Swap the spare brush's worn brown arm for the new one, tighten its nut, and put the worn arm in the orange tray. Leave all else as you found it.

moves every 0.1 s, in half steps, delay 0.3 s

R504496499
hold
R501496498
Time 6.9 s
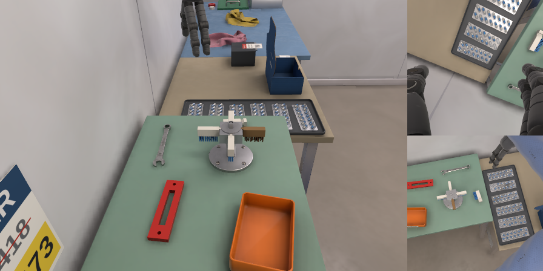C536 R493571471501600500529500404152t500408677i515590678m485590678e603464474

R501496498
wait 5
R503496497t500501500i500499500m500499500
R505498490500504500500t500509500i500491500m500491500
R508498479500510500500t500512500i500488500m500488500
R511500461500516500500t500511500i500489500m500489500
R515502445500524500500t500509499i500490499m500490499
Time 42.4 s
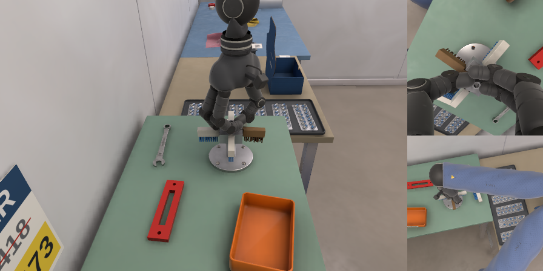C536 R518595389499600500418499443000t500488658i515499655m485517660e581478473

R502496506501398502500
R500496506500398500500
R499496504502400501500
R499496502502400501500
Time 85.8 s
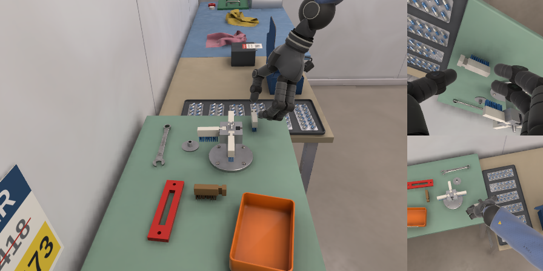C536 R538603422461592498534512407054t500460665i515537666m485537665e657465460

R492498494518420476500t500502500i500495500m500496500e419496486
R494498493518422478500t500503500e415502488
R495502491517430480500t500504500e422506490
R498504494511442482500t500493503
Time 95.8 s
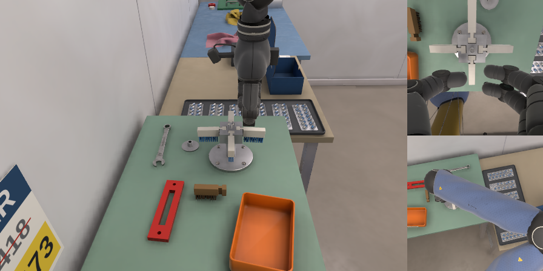C536 R524587391500600505513495599024t500476659i515522660m485522660e610458443

R393510534497524503500
R409530531497520503500
R436558523499516502500
R460580514501510504500
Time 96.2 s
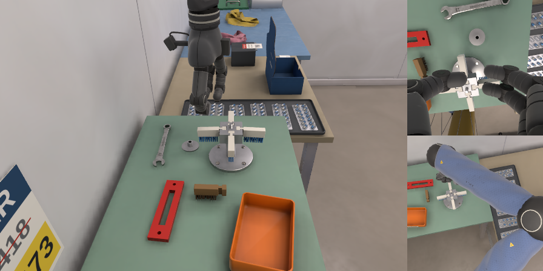C536 R500585398501600501530498595024t500476659i515522660m485522660e599462441

R483588505501504504500
R496584501
R504562499
R504534499
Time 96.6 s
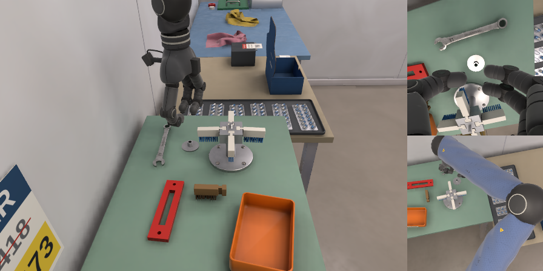C536 R488598402501600500539499592024t500476659i515522660m485522660e586468438

R504512499
hold
hold
hold
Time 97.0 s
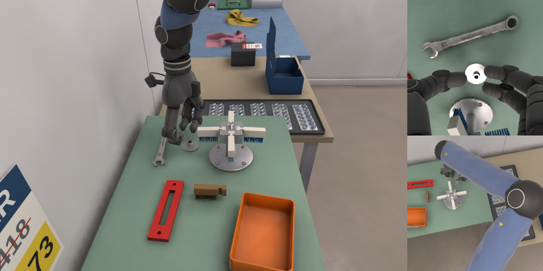C536 R487610403500600500539500592024t500476659i515522660m485522660e581475440

R504504499500494500500t500503500i500499500m500499500
R506512498500488500500t500506498i500496499m500497499
R506520498500484500500t500503499i500499500m500499500e489518505
R508524498500484500500t500505498i500496499m500496499
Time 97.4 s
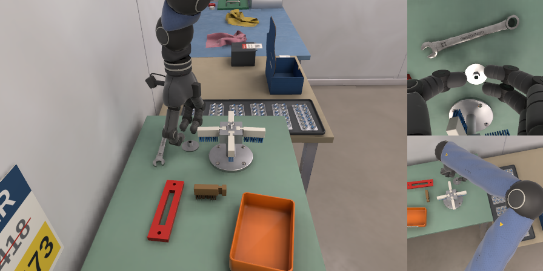C536 R487610403500600500539500592024t500476659i515522660m485522660e581475441

R506524498500488500500t500498501i500500501m500500501
R504518499
R501512498
R501506498i500501500
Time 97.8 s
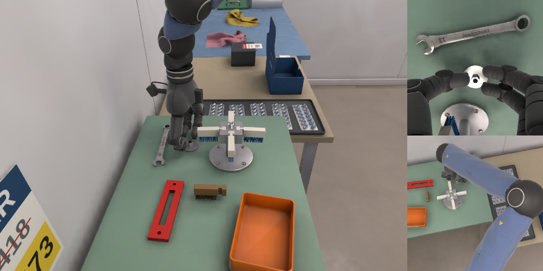C536 R488615402500600500528500596016t500481657i515519659m485520659e580477441

hold
hold
R502498499t500505500i500495500m500495500
R504496499
hold
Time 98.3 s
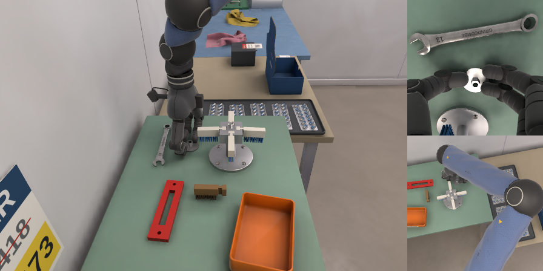C536 R488618402500600500527500596019t500479658i515520660m485520660e579478441

Rt500503500i500495500m500496500
Rt500503500i500495500m500496500
Ri500495500m500496500
Rt500498500i500495500m500501500
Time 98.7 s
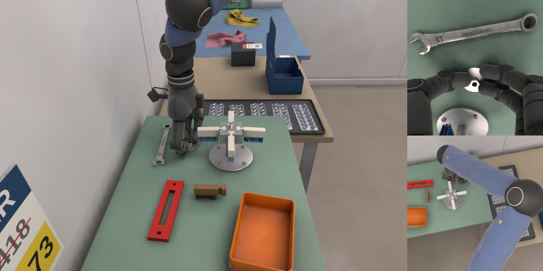C536 R488618402500600500527500596010t500483658i515515660m485516660e579478441

Ri500495500
Rt500509495i500494496m500493496
Rt500519489i500488492m500485492
Rt500525483i500484488m500479488
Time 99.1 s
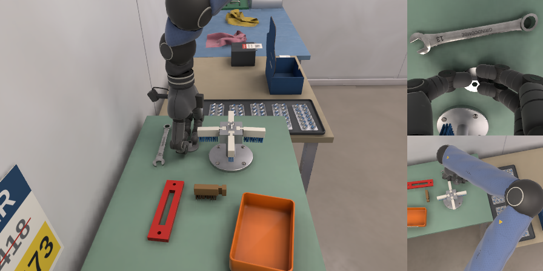C536 R488618402500600500527500596006t500484659i515509660m485514660e579478441

Ri500488491m500478487
R502492499t500523483i500490494m500474485
R502486499t500523483m500473485
R502466499t500523483i500490494
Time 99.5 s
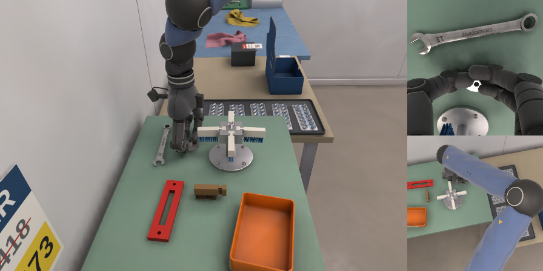C536 R488618402500600500527500596000t500487658i515500654m485516660e579478441

R501442498t500523482i500489493m500471483
R503412497
R505394496
R510386493500494500500
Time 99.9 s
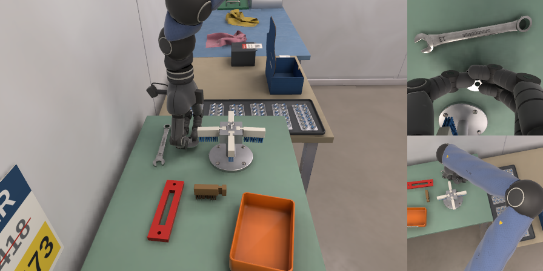C536 R488614403500600500527500596000t500488658i515499655m485516662e580477441

R519394488499486498500
R539418478499470498500e537462491
R559442468500454500500
R579472456502438499500
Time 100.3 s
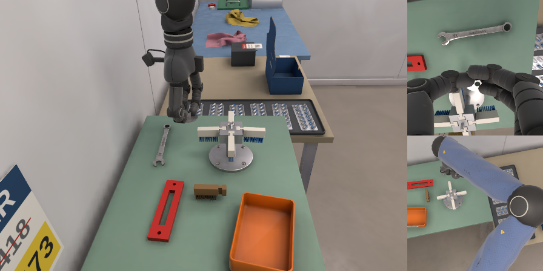C536 R489593402499600500525500597000t500488659i515499655m485516662e588467438

R590492451502430499500t500524482i500489492m500470481
R580512453500438500500
R563524465499452498500
R537530479499470498500
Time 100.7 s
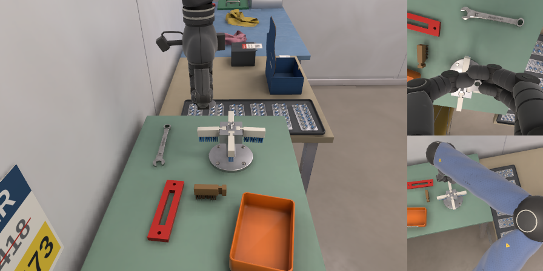C536 R503583395499600500488500599000t500488659i515499655m485516662e598459437

R519526488499486498500
R509518495
R505508496
hold
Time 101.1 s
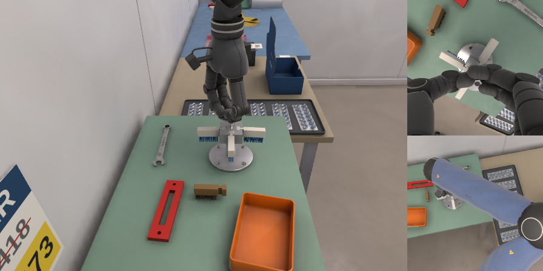C536 R513588389499600500459499591000t500488659i515498656m485516662e604456438

hold
hold
R502496499500498500500
hold
R502498499
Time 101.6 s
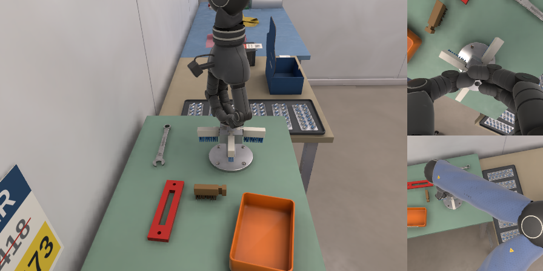C536 R514590388500600500458500591000t500488659i515498656m485516662e603458439

R504500499
R506504498
R506506498
R504504499
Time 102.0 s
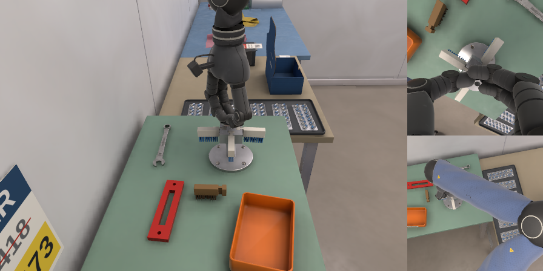C536 R514591388500600500457500590000t500489659i515498656m485516662e603458439

R502502499
Rt500524483m500469480
hold
hold
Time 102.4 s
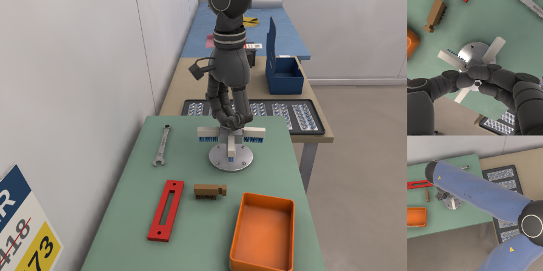C536 R515592388500600500457500590000t500489659i515498656m485516662e602458440

R501498498
R501500498
R501504498
R502506499
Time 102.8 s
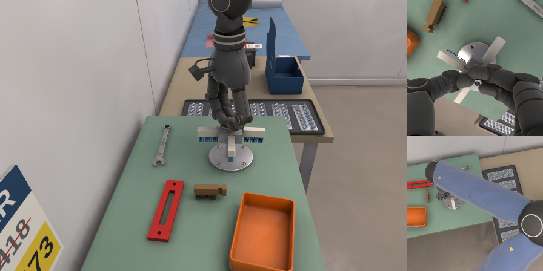C536 R515593388500600500457500590000t500489660i515499656m485516662e602458440

R502506499
R502504499t500524482i500488491m500468479
hold
R501504498500502500500
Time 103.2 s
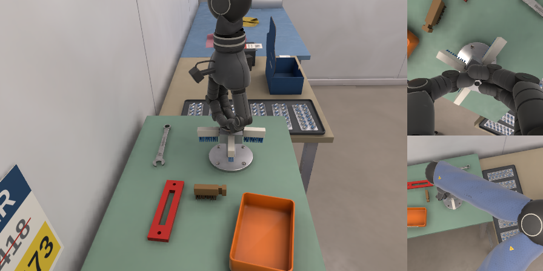C536 R515594388500600500457500590000t500489660i515499656m485516662e601459440

R502502499500516500500
R500502500498532501500
R499502502498556501500
R499502504498576501500
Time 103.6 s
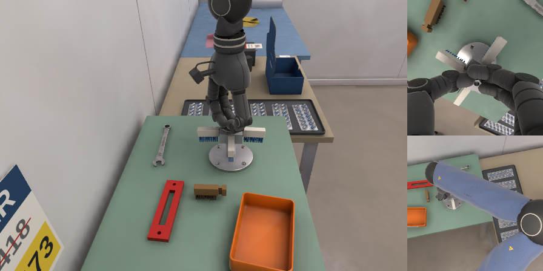C536 R515594388500600500457500591000t500489660i515498656m485516662e601459440

R500502506500594500500
R500502506500602500500
R500504508500606500500
R502504508498602501500
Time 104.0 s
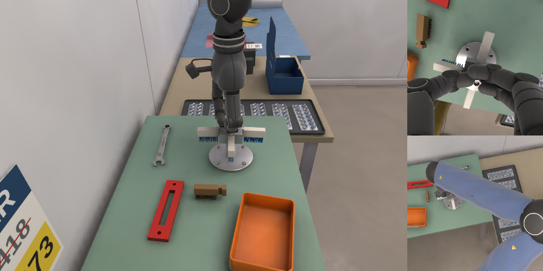C536 R514594389500600500494500600000t500489660i515498656m485516662e601462442

R504504507498602501500
R507504508500604500500
R507504508500602500500
R508504506500600500500
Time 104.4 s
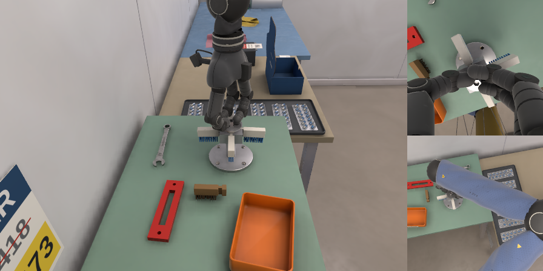C536 R514594391500600500562500579000t500489660i515498656m485516662e600467447

R510504505500602500500
R510504505500604500500
R511504503500602500500
R511504503499602498500
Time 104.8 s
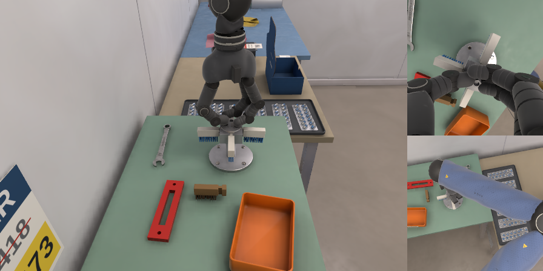C536 R515594392500600500598500518000t500489660i515498656m485516662e601473452

R511504501499600498500
R512504499502598499500m500468478
R512504499502598499500
R512504497499598498500
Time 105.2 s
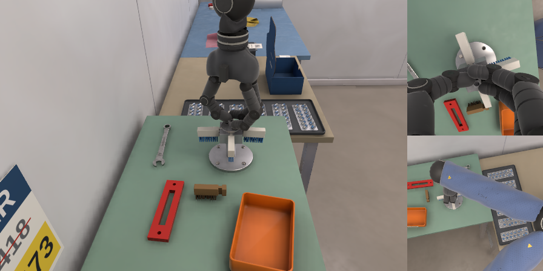C536 R516594392500600499585500447000t500489660i515498656m485516662e601478456

R510504497499598498500
R509504495501596498500
R508504493501598498500
R508504493499598498500
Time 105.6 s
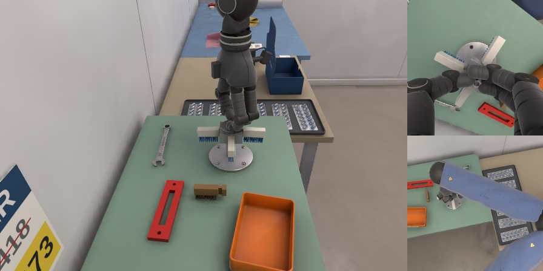C536 R517594391499600499530500405000t500489660i515498656m485516662e601482459

R507504494499600498500
R507504494501598498500e488524508
R504504493501598498500
R502504493499598498500
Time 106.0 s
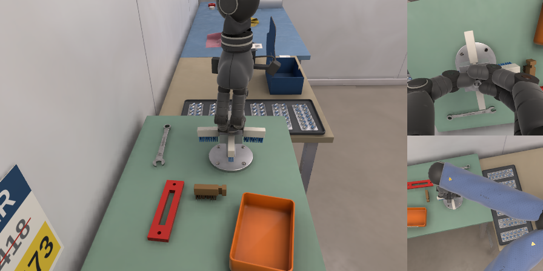C536 R518594390499600500462499408000t500489660i515498656m485516662e600484460

R502504493499596498500e493502498
R501504496499592498500e499472484
R501504496499584498500e504452472
R501504498499570498500
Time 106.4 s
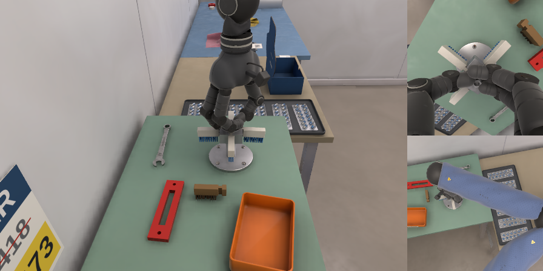C536 R517594389499600500416500446000t500489660i515498656m485516662e598487460

R503504497499540498500
hold
R506504498
hold
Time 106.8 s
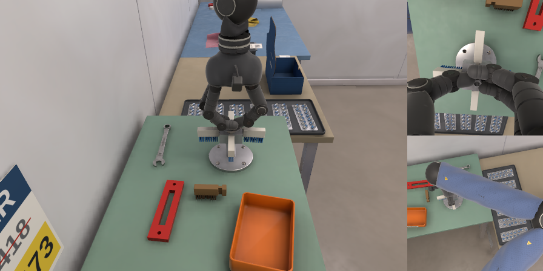C536 R516594388500600500401499511000t500489660i515498656m485516662e598479456

R506502498t500517489i500491494m500476485
R502498501500500500500t500505497i500497498m500492496
R501496502500498500500t500499500i500501500m500501500
R501496502500496500500t500498500i500503500m500503500
R501496502500490500500t500497500i500504500m500504500
R502496501500474500500t500496499i500506500m500505500
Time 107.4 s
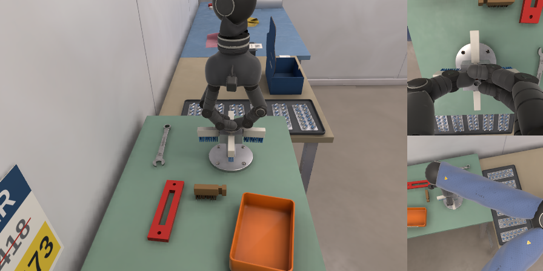C536 R516594388500600500401500516000t500488660i515498657m485516662e598479455

R504496501500454500500t500489499i500518502m500508499
R508496500500432500500t500489499i500517503m500504499
R508496500500414500500t500494498i500514502m500500498e507486494
R509498502500404500500t500500499m500497499e508484493
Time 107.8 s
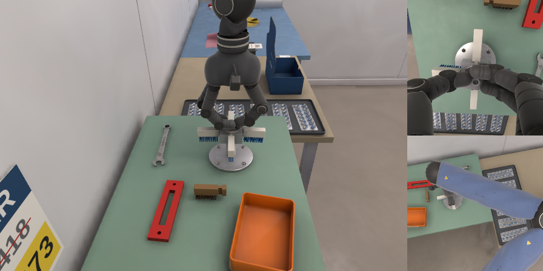C536 R516594389500600500400500502006t500484660i515503657m485520662e599479455

R507498502501400502500i500503501e508486493
R507498502501398502500t500502500
R506496505500398500500
R504496505500402500500i500501500
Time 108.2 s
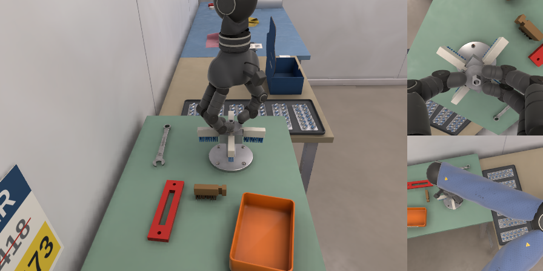C536 R517594389500600500417500444022t500476658i515519659m485522661e600475454

R504498505501402502500
R504498505501404502500
R502498506501404502500
R499496504501404502500
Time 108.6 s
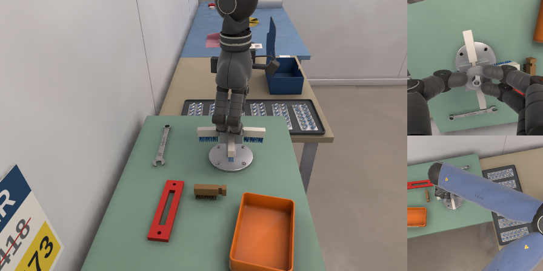C536 R518594390500600500476500403020t500478658i515520660m485521661e602472452

R499496502501402502500
R497496503502402501500
R496498501502400501500
R496498501500398500500
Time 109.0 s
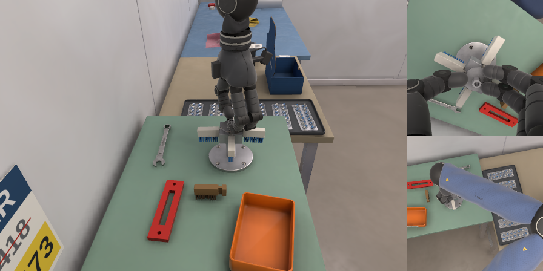C536 R517594392500600499544500410021t500478658i515521660m485521661e604468450

R498498501500400500500e498478478
R496496499501400502500
R497496497501402502500
R497496497501402502500
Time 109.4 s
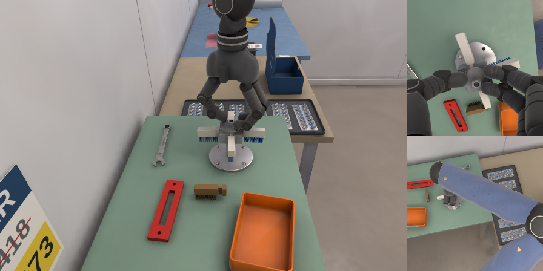C536 R516594392500600500589500455021t500478658i515521660m485521661e604463445

R497498497501400502500
R496498495501398502500
R498496492500400500500
R500496492500398500500
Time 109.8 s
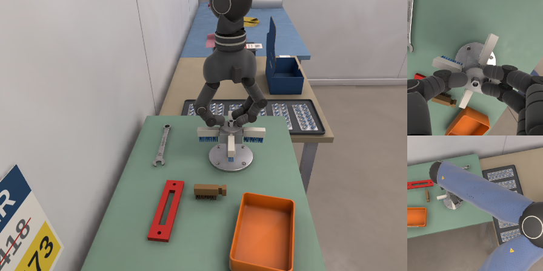C536 R515594392500600500594500535021t500478658i515521660m485521661e604458440

R502496491501396502500
R502496493501394502500
R504496493501396502500
R504498493500408500500e493506506
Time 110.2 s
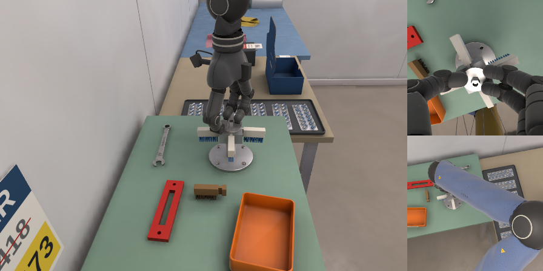C536 R514594391500600500554500584021t500478658i515521660m485521661e603453433

R504498493500426500500e493540546
R503498497500456500500e493542546
hold
hold
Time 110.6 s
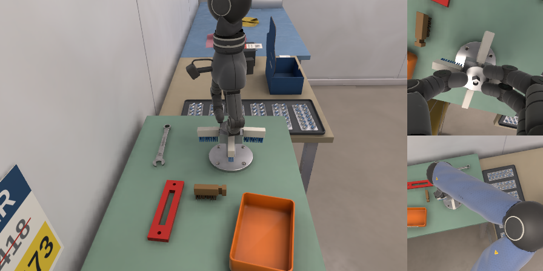C536 R514594389500600500478500597021t500478658i515521660m485521661e603449429

hold
hold
hold
R502500501t500505500i500495500m500494499e494514514
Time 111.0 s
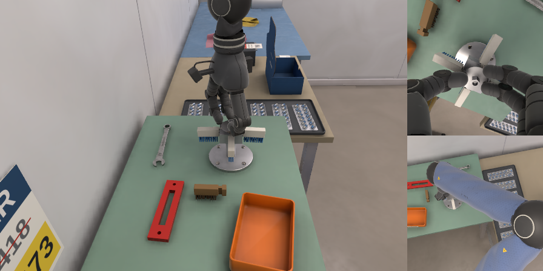C536 R515594389500600500465500594021t500478658i515521660m485521660e602454434

Re495522524
Ri500495500m500495500e493526527
Rt500503500i500495500m500495500e495526524
R503498497t500503500i500495500m500495500
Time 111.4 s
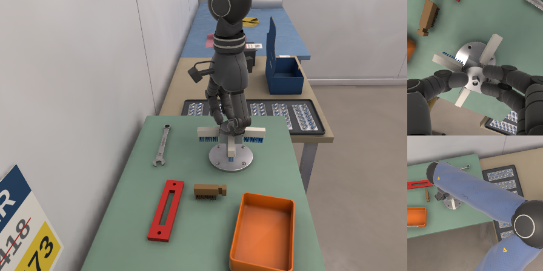C536 R515595389500600500465500594016t500480658i515519660m485518660e602454435

Rt500503500i500495500m500495500
Rt500499500i500495500m500501500
Ri500495500
Rt500504497i500497498m500495497
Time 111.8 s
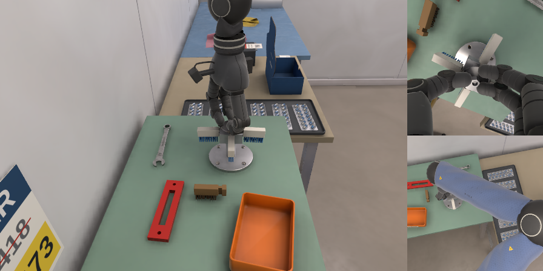C536 R515595389500600500465500594007t500484659i515513660m485513660e602459439

R502498499498502501500t500514492i500491494m500487494
R502498499498516501500t500522485i500485489m500480489
R500496500500534500500t500523484i500485490m500478487
R501498502500556500500t500524483i500489494m500476486
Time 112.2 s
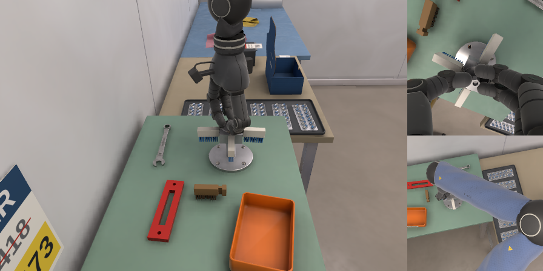C536 R515595389500600500465500594005t500484658i515508660m485514660e602458439

R499498504500576500500m500474485
R500498508500592500500t500524483i500491495
R500500508500602500500t500524482i500491494m500473484
R502500508500604500500
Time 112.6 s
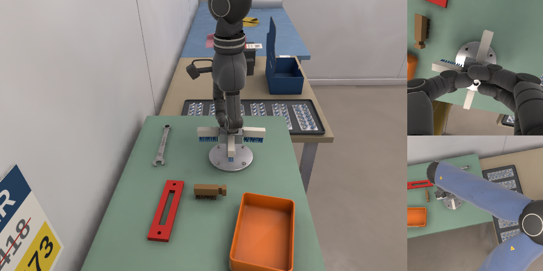C536 R514595389500600500494500600000t500487658i515499654m485515661e601460441

R505500509498604501500
R505500509498602501500
R507500508500602500500
R506500507499600498500
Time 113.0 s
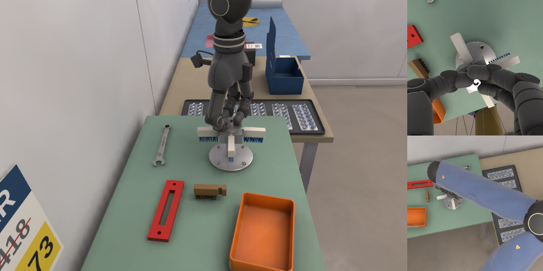C536 R514594390500600500561500579000t500487659i515498655m485515661e601465445

R508500506500596500500e499520517
R508500506500594500500e503508510
R509500503500594500500t500525482i500490494m500472483
R509500503500598500500
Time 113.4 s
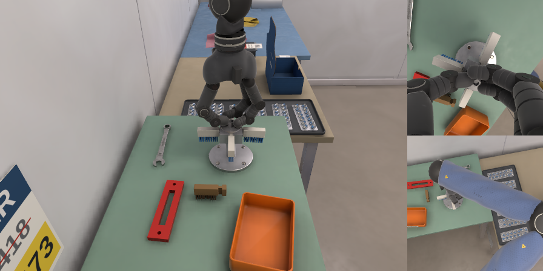C536 R515594391500600499598500518000t500487658i515498655m485515661e601471450

R511502501500600500500
R511502501499600498500i500490492m500470482
R510502499499598498500
R510502497501600498500
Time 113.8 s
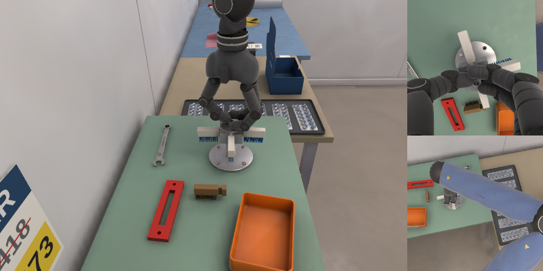C536 R516594392499600499587500451000t500488659i515498655m485515662e602473453

R509502495501600498500
R509502495502600499500
R507502494500600500500
R505502494499600498500
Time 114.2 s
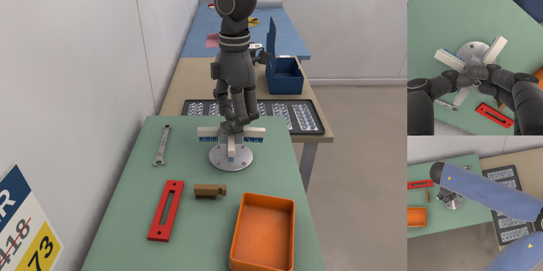C536 R517594391500600499534499406000t500488659i515498655m485515662e602477456

R505502494499600498500
R502502493501600498500
R500502494501600498500
R498504494499598498500
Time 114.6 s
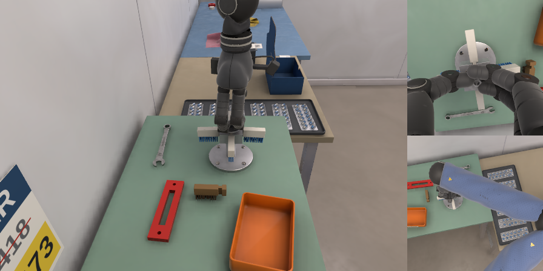C536 R518594390499600499473499404000t500488659i515498655m485516662e601481458

R496504495499600498500
R497504497499600498500
R495504497499590498500e495488489
R496502499499576498500e501464477
